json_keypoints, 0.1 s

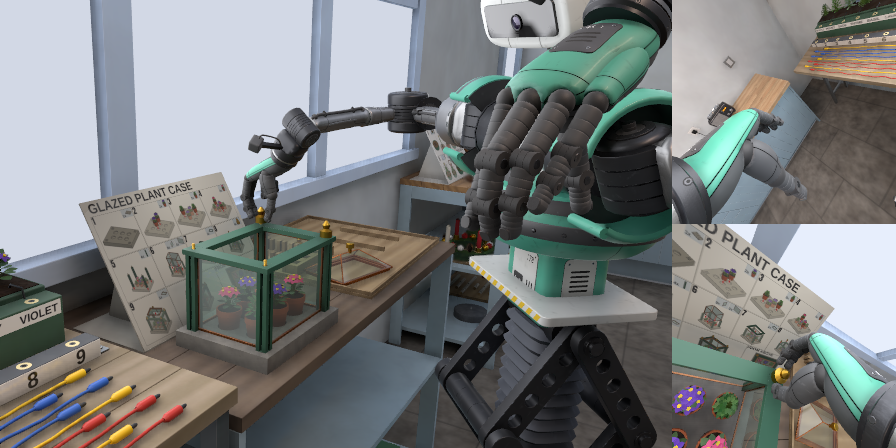R 437 -398 215, -1 0 -100, 60 -80 0, 30, tips 15 25 124, 24 69 125, 6 70 125, -10 41 59, -21 40 54. L 299 485 450, 0 1 -100, -91 -42 0, 96, tips 15 12 123, 21 -106 124, 4 -106 125, -13 -107 122, -28 -104 102. Base. Camera 527 887 550, -19 -95 -26, -98 18 5
{"right": {"points": [438.6, -397.4, 335.1, 422.7, -377.8, 215.2, 452.2, -417.6, 215.0], "thumb": [14.5, 24.7, 124.0], "index": [24.0, 68.8, 125.1], "middle": [6.4, 69.8, 124.8], "ring": [-9.6, 40.9, 59.0], "little": [-21.2, 40.0, 53.7]}, "left": {"points": [300.0, 484.1, 570.1, 246.8, 460.5, 450.2, 352.2, 509.0, 450.0], "thumb": [15.1, 12.0, 123.1], "index": [21.1, -105.7, 124.2], "middle": [4.0, -106.2, 125.3], "ring": [-12.5, -106.9, 121.5], "little": [-28.1, -104.4, 102.2]}, "base": [0.0, 0.0, 0.000]}

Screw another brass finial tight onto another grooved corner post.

{"right": {"points": [438.0, -397.9, 335.0, 413.1, -387.3, 215.3, 460.2, -408.3, 214.8], "thumb": [14.7, 24.0, 124.0], "index": [24.0, 69.8, 125.0], "middle": [6.4, 70.7, 124.8], "ring": [-9.6, 41.9, 63.0], "little": [-20.9, 39.4, 56.2]}, "left": {"points": [299.8, 483.8, 570.3, 246.6, 460.3, 450.3, 352.0, 508.8, 450.2]}, "base": [-0.1, -0.1, 0.000]}
